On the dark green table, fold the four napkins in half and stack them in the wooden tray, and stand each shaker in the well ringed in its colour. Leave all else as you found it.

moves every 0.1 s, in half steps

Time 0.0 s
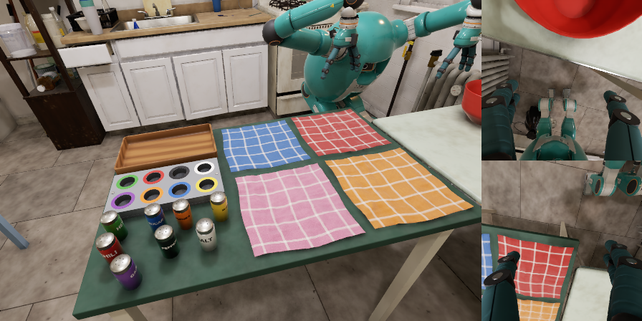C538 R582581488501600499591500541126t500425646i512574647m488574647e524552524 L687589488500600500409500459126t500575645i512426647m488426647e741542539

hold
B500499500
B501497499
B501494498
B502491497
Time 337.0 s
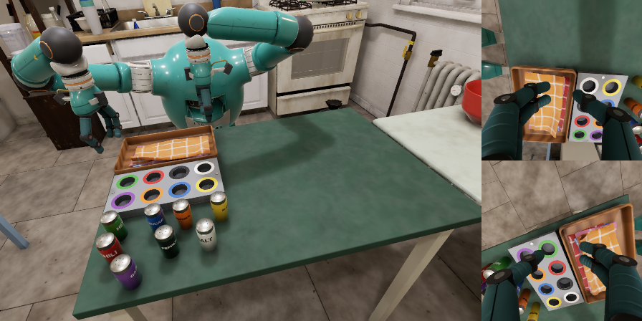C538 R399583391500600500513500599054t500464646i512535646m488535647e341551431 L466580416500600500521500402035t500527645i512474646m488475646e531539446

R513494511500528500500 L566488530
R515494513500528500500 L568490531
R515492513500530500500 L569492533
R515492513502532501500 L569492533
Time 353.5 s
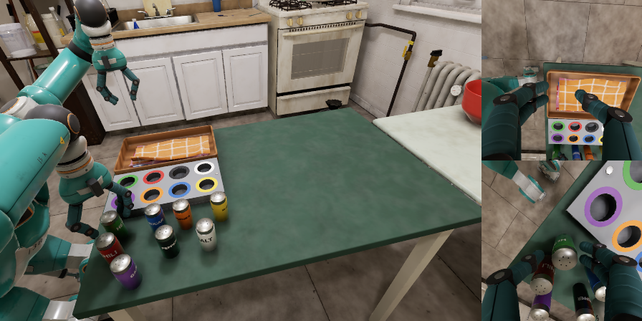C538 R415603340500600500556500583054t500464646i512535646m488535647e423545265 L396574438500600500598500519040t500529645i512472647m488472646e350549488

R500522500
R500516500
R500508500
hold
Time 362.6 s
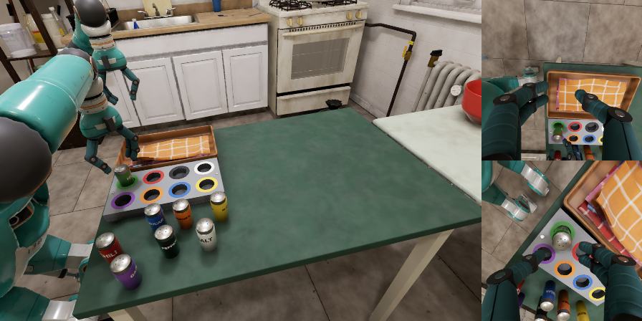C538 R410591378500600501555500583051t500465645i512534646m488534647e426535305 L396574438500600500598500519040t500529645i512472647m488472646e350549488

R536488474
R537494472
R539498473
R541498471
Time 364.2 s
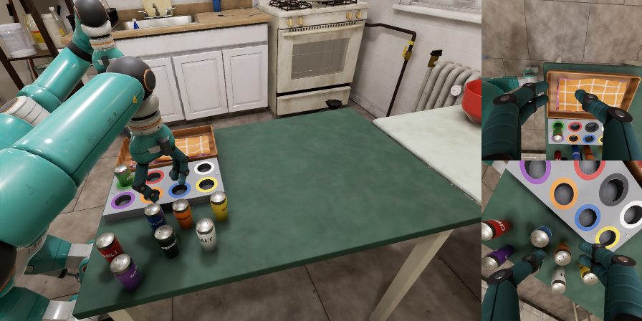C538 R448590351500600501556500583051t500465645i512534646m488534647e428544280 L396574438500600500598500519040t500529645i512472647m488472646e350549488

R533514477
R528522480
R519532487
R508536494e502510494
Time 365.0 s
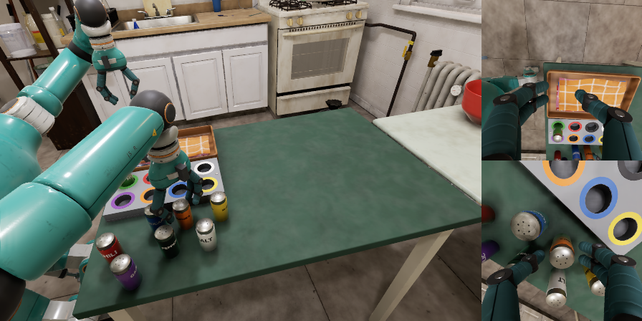C538 R454603347500600500556500583051t500465645i512534646m488534647e429550276 L396574438500600500598500519040t500529645i512472647m488472646e350549488

R498524499
R500520500
hold
hold
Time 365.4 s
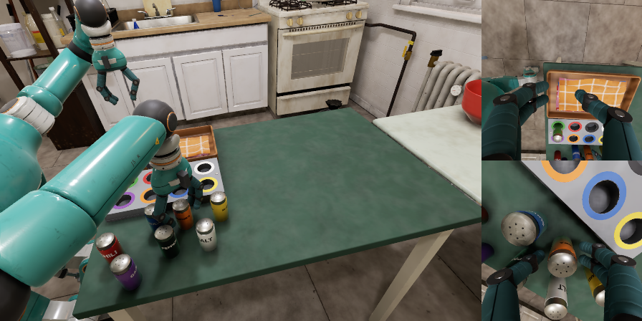C538 R454606347500600500556500583051t500465645i512534646m488534647e430552276 L396574438500600500598500519040t500529645i512472647m488472646e350549488

R500500500t500504500i500496500m500495500
Rt500505500i500495500
Rt500505500i500495500m500495500
Rt500505500i500495500m500494500
Rt500505500i500495500m500494500
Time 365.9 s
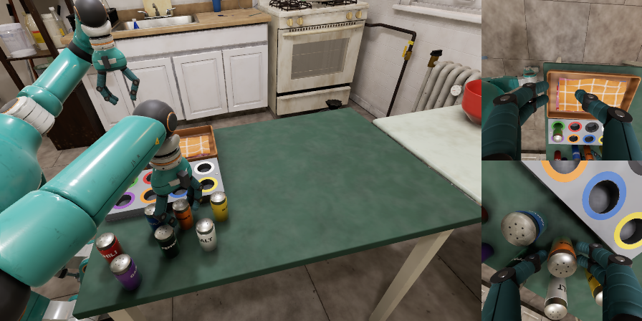C538 R454606347500600500556500583041t500471645i512529647m488528647e430552276 L396574438500600500598500519040t500529645i512472647m488472646e350549488

Rt500505500i500495500m500494500
Rt500505500i500495500m500494500
Rt500502500i500495500m500494500
Rt500502499i500499499m500498499
Rt500508498i500496499m500495498
Rt500513496i500493498m500492497
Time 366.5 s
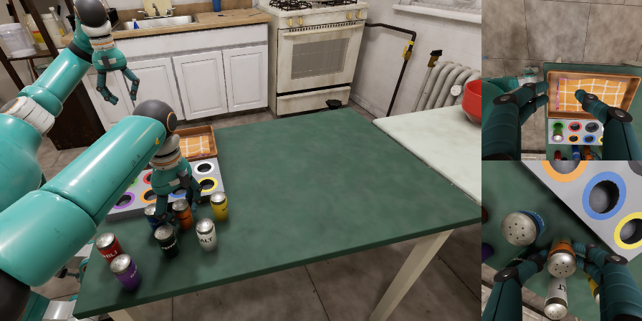C538 R454606347500600500556500583032t500474646i512524647m488523647e430552276 L396574438500600500598500519040t500529645i512472647m488472646e350549488

Rt500514496i500491498m500490497
Ri500490498m500489497
Rt500513496i500490497
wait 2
R500492500
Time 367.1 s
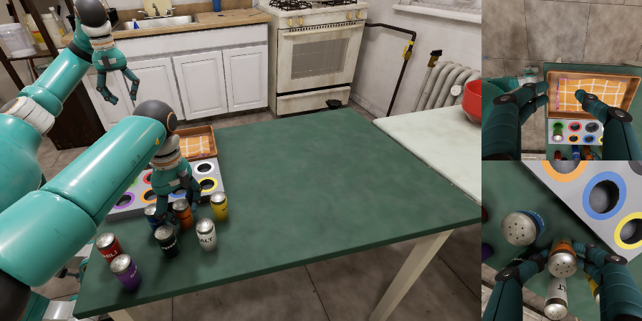C538 R454606347500600500556500583030t500476645i512523646m488522647e430552276 L396574438500600500598500519040t500529645i512472647m488472646e350549488

R500482500
R499476502
R499474502
R500470500
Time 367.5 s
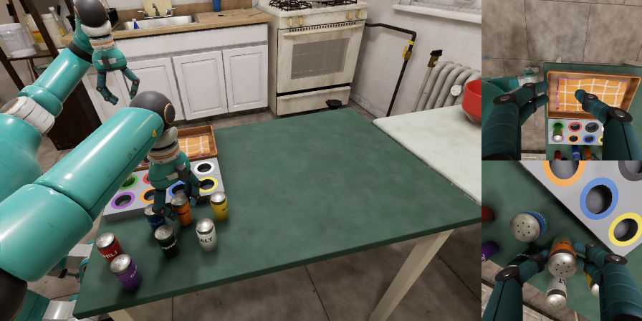C538 R454602347500600500556500583030t500476645i512523646m488522647e429550276 L396574438500600500598500519040t500529645i512472647m488472646e350549488

R500468500
R500466500e494480504
R500462500
R499458502
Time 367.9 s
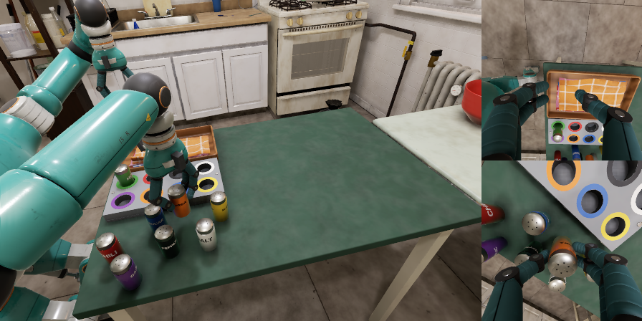C538 R454594347500600500556500583030t500476645i512523646m488522647e428547277 L396574438500600500598500519040t500529645i512472647m488472646e350549488

R494456504
R489458509
R483462513
R477474520
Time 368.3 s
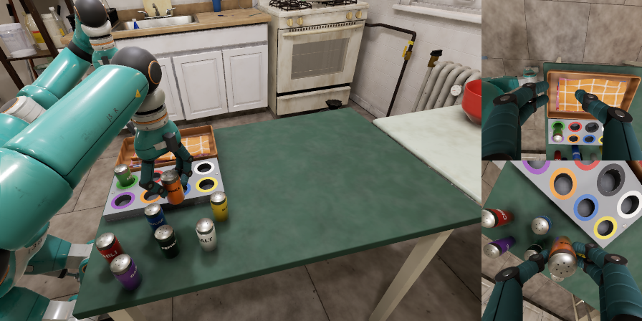C538 R452585349500600500556500583030t500476645i512523646m488522647e428543279 L396574438500600500598500519040t500529645i512472647m488472646e350549488

R471484524
R463490528
R458494532e496482520
R458498532
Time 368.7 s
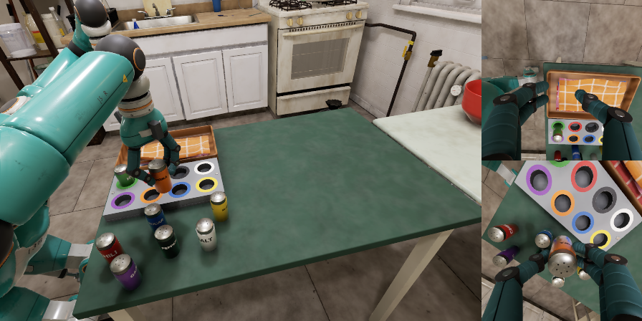C538 R444582355500600500556500583030t500476645i512523646m488522647e427540283 L396574438500600500598500519040t500529645i512472647m488472646e350549488

R458500530
R458502530
R461504529
R467508525
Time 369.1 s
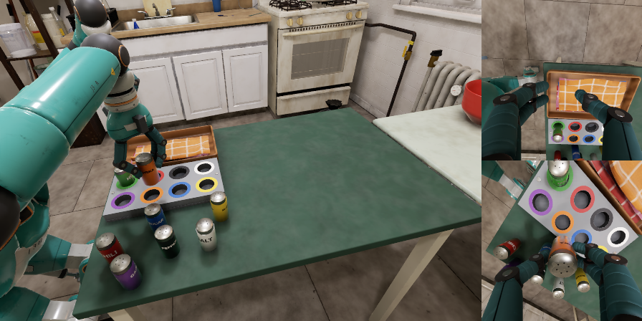C538 R435583362500600500556500583030t500476645i512523646m488522647e427538288 L396574438500600500598500519040t500529645i512472647m488472646e350549488

R474514521
R480524516
R485532512
R489534507
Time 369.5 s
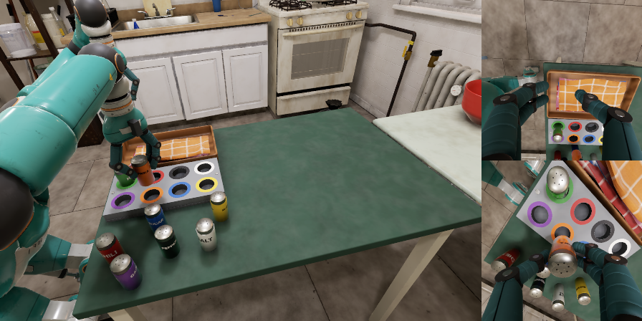C538 R430588365500600500556500583030t500476645i512523646m488522647e428539291 L396574438500600500598500519040t500529645i512472647m488472646e350549488

R494532504
R497530503
R500526500e502504501
R501522498
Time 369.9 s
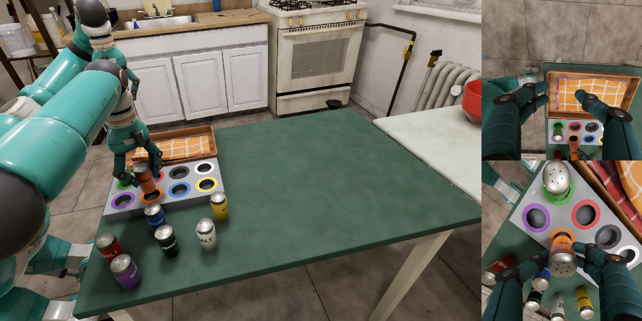C538 R429595366500600500556500583030t500476645i512523646m488522647e429542291 L396574438500600500598500519040t500529645i512472647m488472646e350549488

R500516500
R500510500
hold
hold
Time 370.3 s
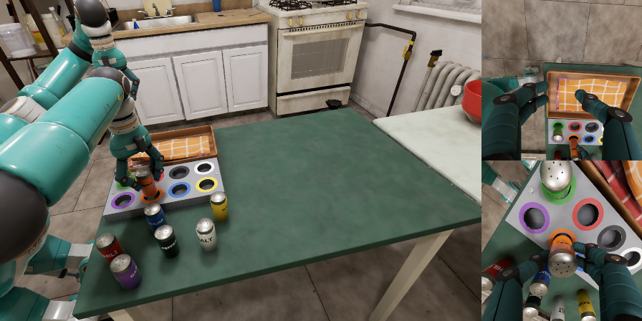C538 R429597366500600500556500583030t500476645i512523646m488522647e430543291 L396574438500600500598500519040t500529645i512472647m488472646e350549488

hold
R499502502
R499506502
R498508499
R500506500
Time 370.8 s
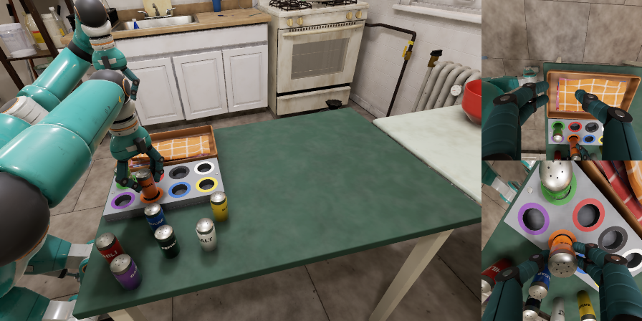C538 R429599366500600500556500583030t500476645i512523646m488522647e430543291 L396574438500600500598500519040t500529645i512472647m488472646e350549488

R500508500
R500510500
R500510500
R500512500
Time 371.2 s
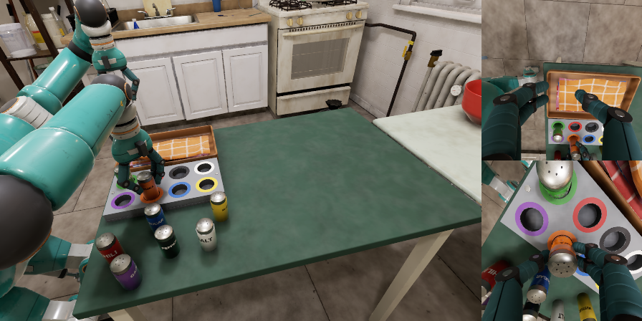C538 R429601366500600500556500583030t500476645i512523646m488522647e430544291 L396574438500600500598500519040t500529645i512472647m488472646e350549488

R500514500
R500512500
R500512500
R500510500
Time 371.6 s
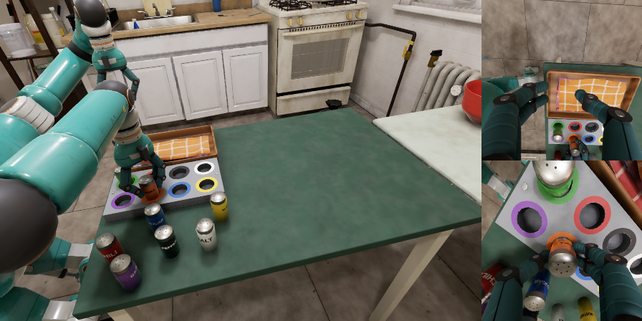C538 R429603366500600500556500583030t500476645i512523646m488522647e431546291 L396574438500600500598500519040t500529645i512472647m488472646e350549488

R500508500
R500506500
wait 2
Rt500507498i500495499m500495499
Rt500500501i500499500m500499500
Rt500498500i500501500m500501500
Rt500497500i500503500m500503500
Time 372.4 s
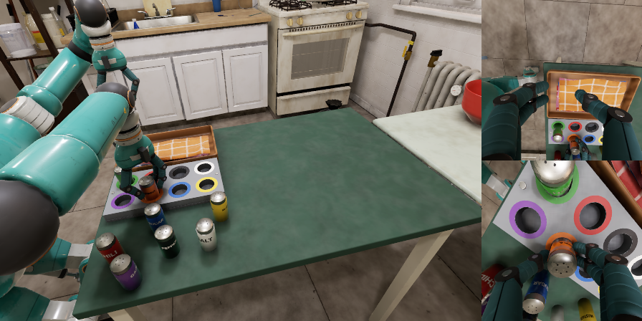C538 R429604366500600501556500583033t500474646i512525646m488524647e431546291 L396574438500600500598500519040t500529645i512472647m488472646e350549488

R498504499t500497499i500504500m500504500
Rt500493500i500508500m500510500
R500500500t500492500i500508500
Rt500494500
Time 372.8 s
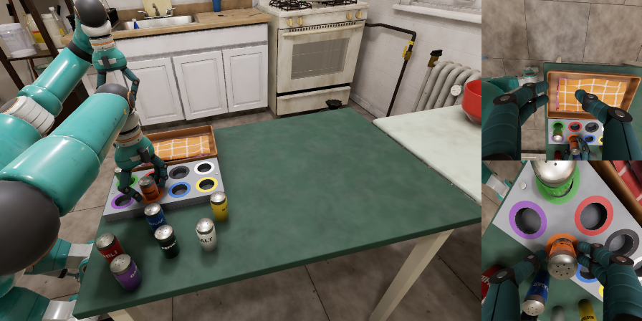C538 R429605366500600500556500583046t500468646i512531647m488531647e431546291 L396574438500600500598500519040t500529645i512472647m488472646e350549488

hold
hold
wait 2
R500492500
R500486500
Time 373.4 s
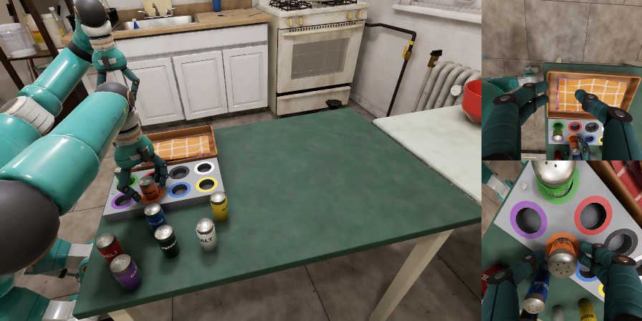C538 R429604366500600500556500583052t500465645i512534646m488534647e431546291 L396574438500600500598500519040t500529645i512472647m488472646e350549488

R500480500
R500478500
R500474500
R500472500
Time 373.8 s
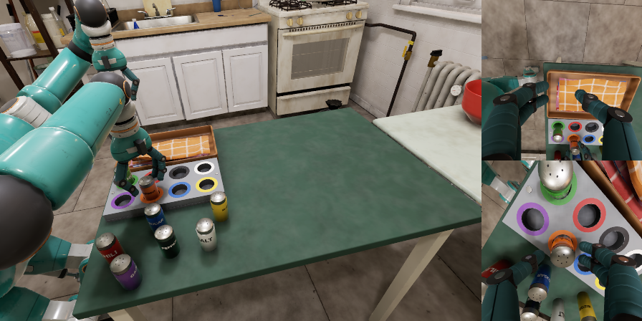C538 R429598366500600500556500583052t500465645i512534646m488534647e430544291 L396574438500600500598500519040t500529645i512472647m488472646e350549488

R503468499
R504466495e491480497
R506470487
R509476480
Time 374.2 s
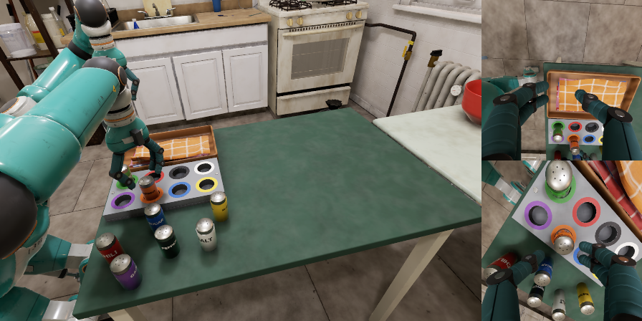C538 R430592365500600500556500583052t500465645i512534646m488534647e429541290 L396574438500600500598500519040t500529645i512472647m488472646e350549488

R512482470
R516486465
R516492463
R517496461
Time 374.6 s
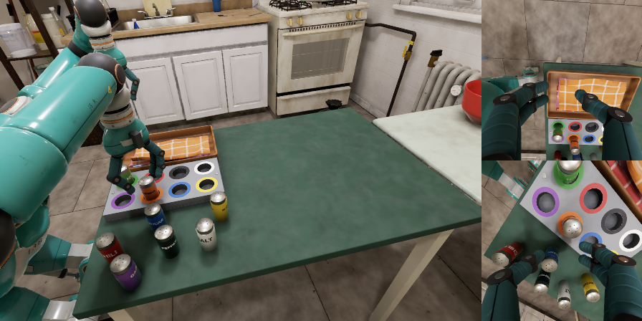C538 R433589356500600501556500583052t500465645i512534646m488534647e427541283 L396574438500600500598500519040t500529645i512472647m488472646e350549488

R517500461
R517506461
R517512461
R516516463e492506468
